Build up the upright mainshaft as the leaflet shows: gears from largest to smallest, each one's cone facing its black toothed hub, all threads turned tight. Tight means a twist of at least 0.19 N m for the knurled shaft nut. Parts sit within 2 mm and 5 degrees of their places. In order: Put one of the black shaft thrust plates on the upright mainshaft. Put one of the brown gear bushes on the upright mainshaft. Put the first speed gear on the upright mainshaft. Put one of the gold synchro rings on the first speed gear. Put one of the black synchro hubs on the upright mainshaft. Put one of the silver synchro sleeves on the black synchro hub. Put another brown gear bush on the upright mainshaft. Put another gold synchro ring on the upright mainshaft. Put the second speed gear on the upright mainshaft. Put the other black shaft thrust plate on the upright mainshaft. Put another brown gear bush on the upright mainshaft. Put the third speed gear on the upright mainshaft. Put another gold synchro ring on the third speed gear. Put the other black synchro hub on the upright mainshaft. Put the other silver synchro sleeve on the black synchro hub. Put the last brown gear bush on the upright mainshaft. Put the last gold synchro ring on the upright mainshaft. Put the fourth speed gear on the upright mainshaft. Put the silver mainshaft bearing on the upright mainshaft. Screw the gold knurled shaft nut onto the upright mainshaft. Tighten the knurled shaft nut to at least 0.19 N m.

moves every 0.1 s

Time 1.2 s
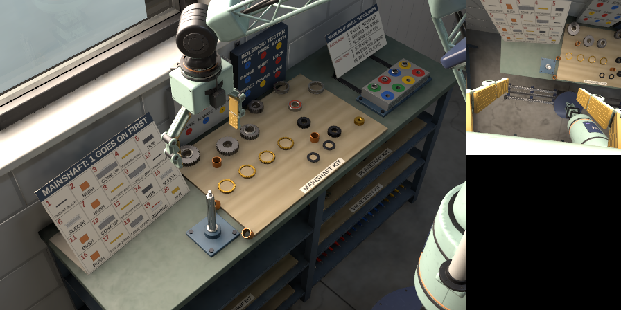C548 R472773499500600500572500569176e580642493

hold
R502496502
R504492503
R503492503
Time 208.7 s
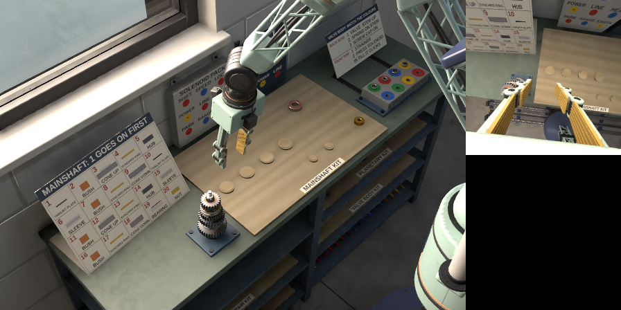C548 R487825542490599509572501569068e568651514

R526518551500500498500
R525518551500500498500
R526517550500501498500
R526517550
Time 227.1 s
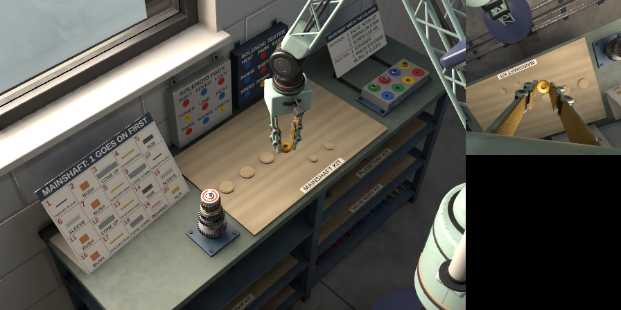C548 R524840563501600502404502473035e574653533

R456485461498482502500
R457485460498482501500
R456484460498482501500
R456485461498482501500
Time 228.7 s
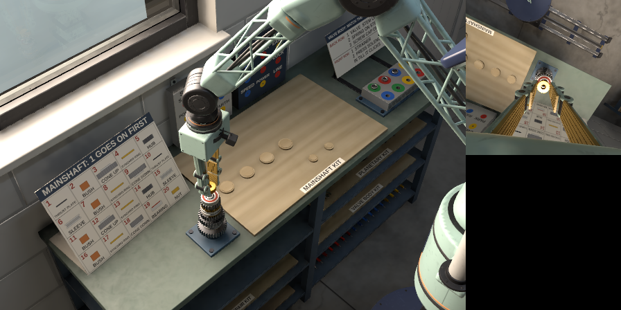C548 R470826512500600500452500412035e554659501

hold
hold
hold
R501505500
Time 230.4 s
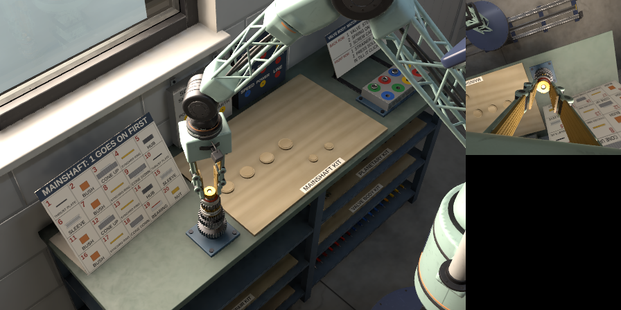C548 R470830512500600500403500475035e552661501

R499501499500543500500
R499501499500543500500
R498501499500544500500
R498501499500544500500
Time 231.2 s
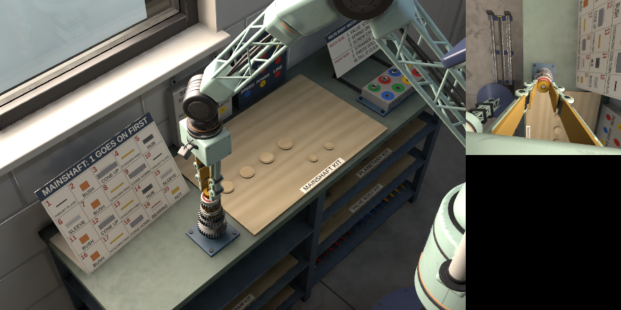C548 R471830512500600500445500583035e552661501

R497501500500545500500
R497501500500544501500
R497501500500544501500
R497501500500545501500
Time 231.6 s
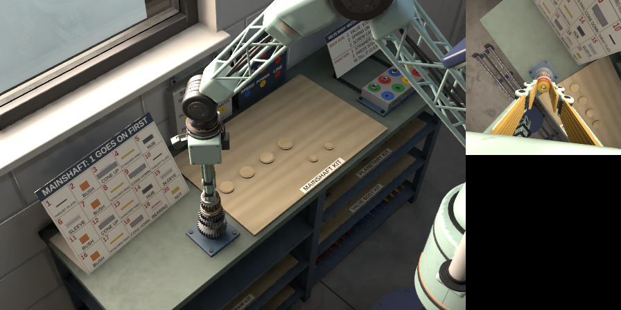C548 R471831512501600500504500600035e551662501

R497501501500545501500
R497501501500544501500
R497501501500544501500
R497501501500544501500
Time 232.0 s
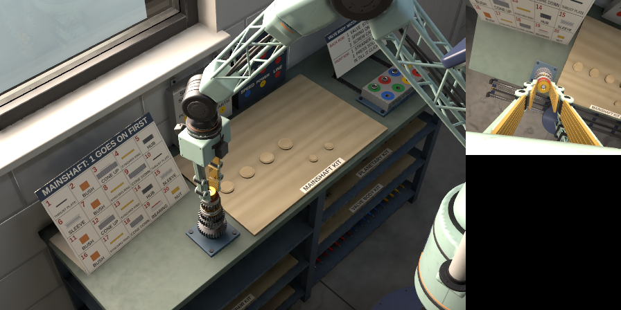C548 R471831511501600499562500578035e551662501

R497501501501544501500
R497501502501545501500
R498501502500545501500
R498501502500544501500
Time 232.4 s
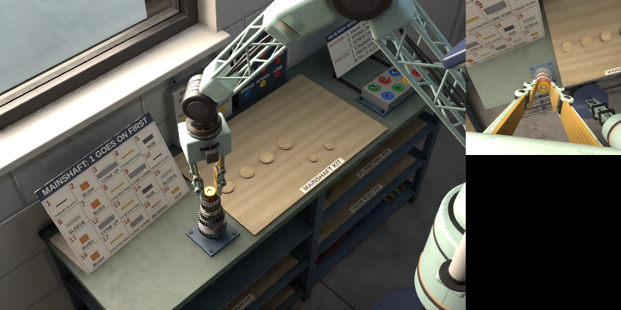C548 R470831511501600499596500527035e551662501

R498501502501544501500
R498501502501544501500
R498501502500544500500
R499501502500544500500
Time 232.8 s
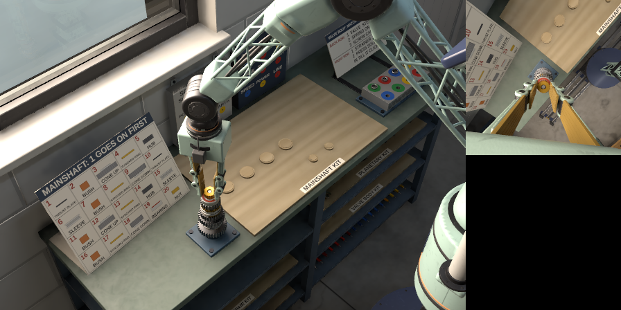C548 R470831511500600499594499466035e551662502

R499501502501543501500
R499501502501543500500
R499501502500543500500
R499501502500542501500
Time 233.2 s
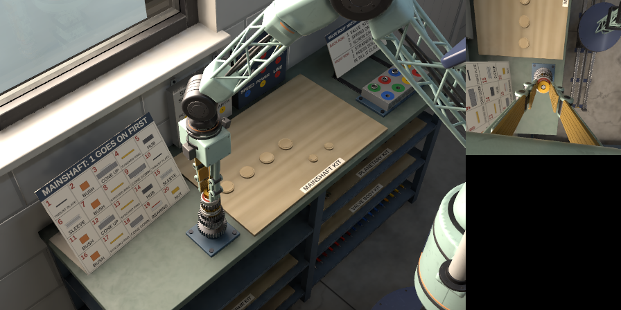C548 R470831512500600499557499418035e551662502

R499501501501537501500
R499500501501530500500
R499501501501520500510
R500501501500509500507
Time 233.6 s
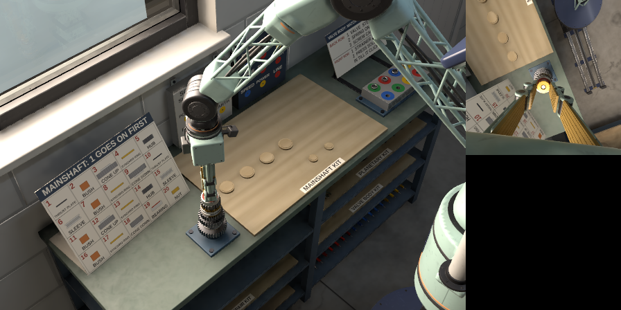C548 R470831512500600500518500402037e552662501

hold
hold
R500499500500491500500
R499499500500475500500
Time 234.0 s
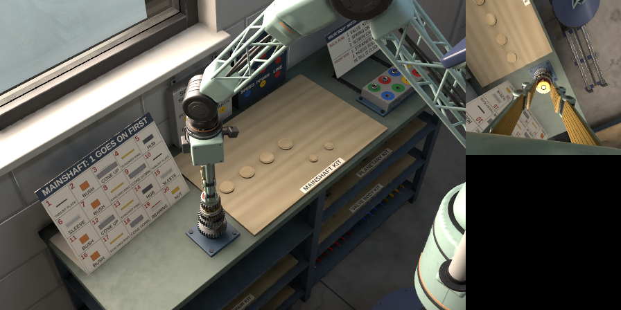C548 R470831512500600500520500402042e551662502

R499500500500462500500
R500500500500458500500
R501500500500458500500
R501500500500458500500
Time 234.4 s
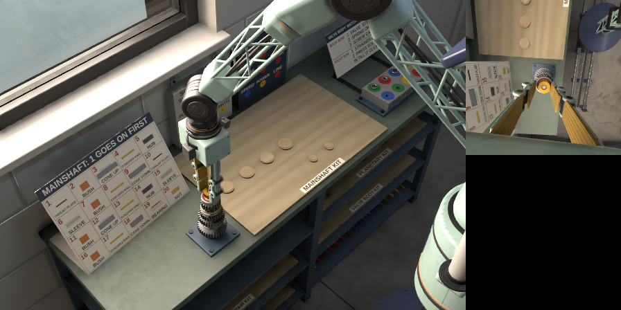C548 R470831512500600500569500428042e551662502

R500500500500458501500
R499500500500458500500
R500500500500458500500
R500500500500458500500
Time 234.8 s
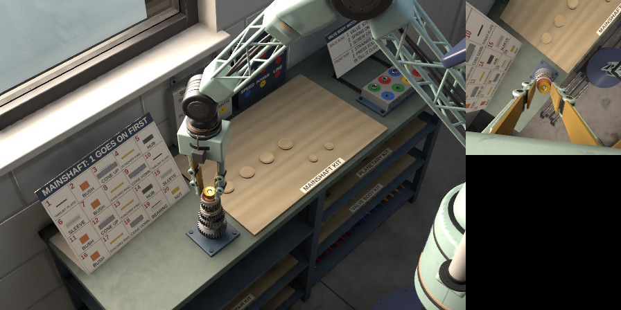C548 R470831512500600500598500480042e551662502

R501500500500458500500
R500500500500458500500
R499501500500457500500
R500500500500458500500
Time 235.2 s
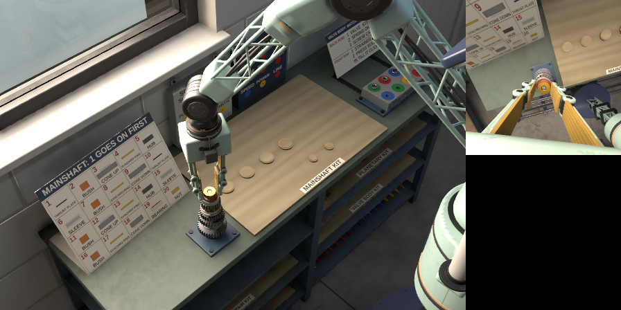C548 R470831512500600500592500539042e551662502

R500499500500458500500
R500500500500458500500
R500500500500458500500
R500500500500458500500
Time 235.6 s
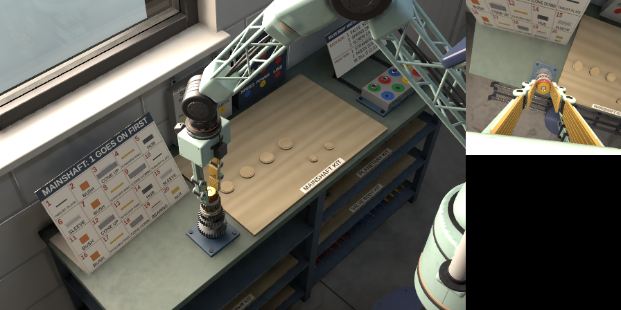C548 R470831512500600500553500585042e551662501

R500500500500458500500
R500501500500458500500
R500500500500458500500
R500499500500458500500
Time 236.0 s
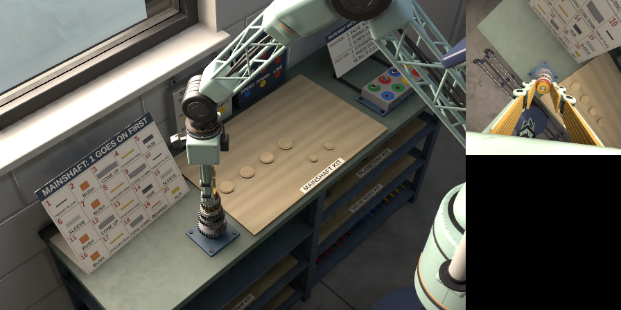C548 R470831512500600500496500600042e551662501

R500500500500458500500
R500501500500458500500
R500500500500458500500
R500500500500458500500
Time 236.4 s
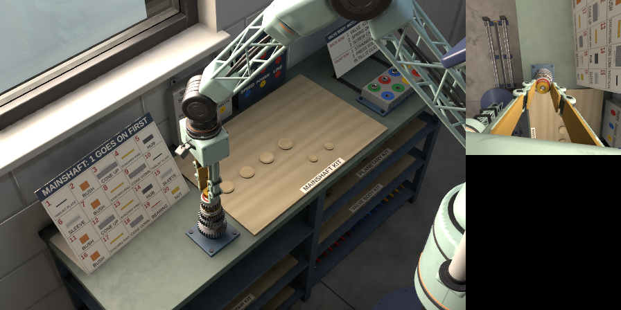C548 R470831512500600500440500580042e551662501

R500500500500458500500
R500500500500458500500
R500500500500458500500
R500500500500458500500
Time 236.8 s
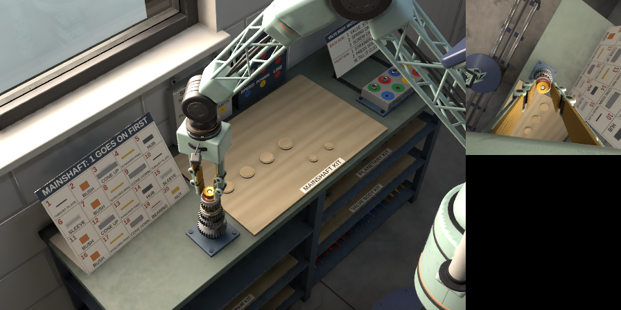C548 R470831512500600500405500531042e551662501

R500500500500458500500
R500500500500458500500
R500500500500458500500
R500500500500458500500
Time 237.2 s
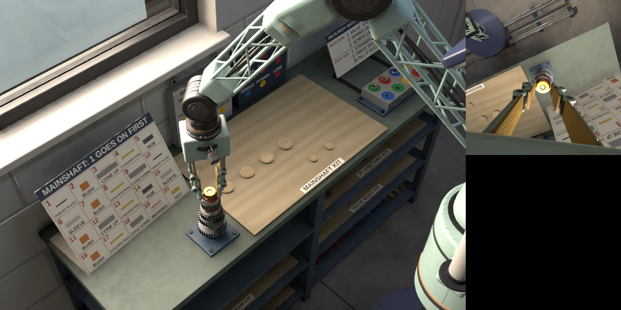C548 R470831512500600500404500472042e551662501

R500500500500470500500
R500500500500486501500
hold
R500499500500501500483
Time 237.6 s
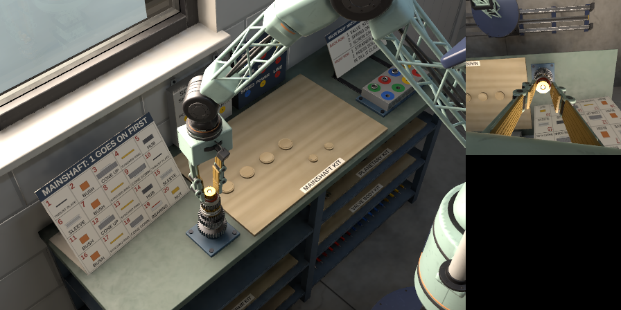C548 R470831512500600500416500446042e552662501

hold
R500500500
hold
hold
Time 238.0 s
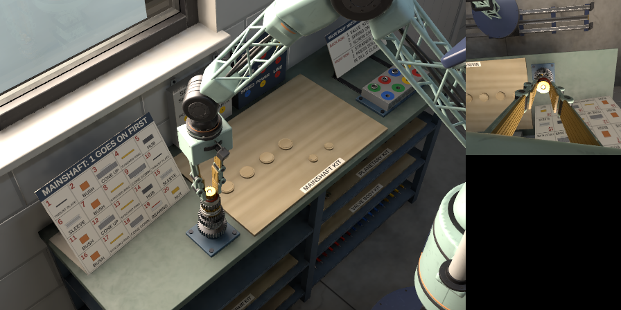C548 R470831512500600500415500447035e552662501

hold
hold
hold
R499500500500517500500
R499500500500534500500
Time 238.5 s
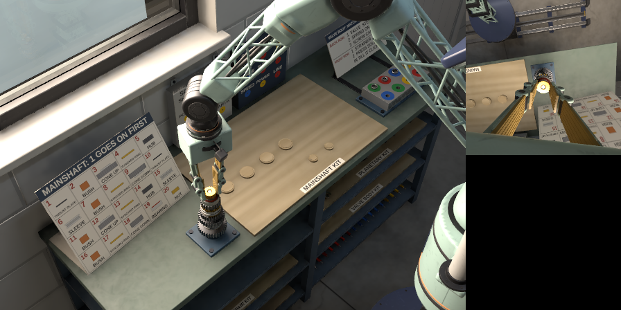C548 R470831512500600500408500460034e551662501

R499500500500542500500
R499500500500543500500
R499500500500543501500
R498500500500544501500
